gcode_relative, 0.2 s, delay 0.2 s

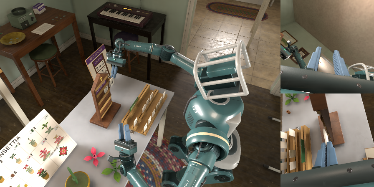R 636 -176 1006, 7 57 -82, 99 -14 -1, 3. L 431 222 1086, 24 -58 78, -82 30 48, 30. Base. Camera 212 730 1893, 18 -66 -73, -97 -26 0

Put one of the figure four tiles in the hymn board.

T1 G91 G1 X1.7 Y8.6 Z0.1 A0.0 B0.0 C0.0 S0.0
